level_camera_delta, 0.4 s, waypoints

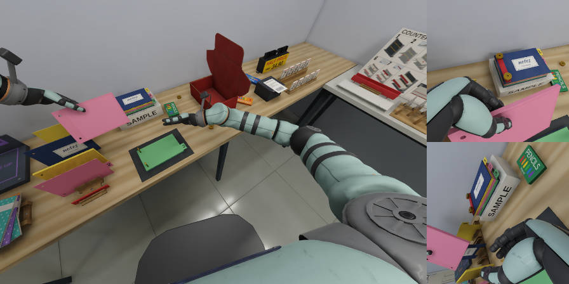R -158 396 360, -87 -22 -44, -45 71 54, 23, tips 12 22 105, 18 57 106, 3 58 105. L -400 323 336, 73 68 6, 54 -51 -67, 2, tips 13 -32 105, 18 -46 105, 4 -46 105. Base. Camera 544, 3 82 56, 100 -4 0

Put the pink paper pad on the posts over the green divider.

R500500500500500500501t500500500i500500500m500500500 L582511478480498485498t501484494i499509496m500507497 B500500500
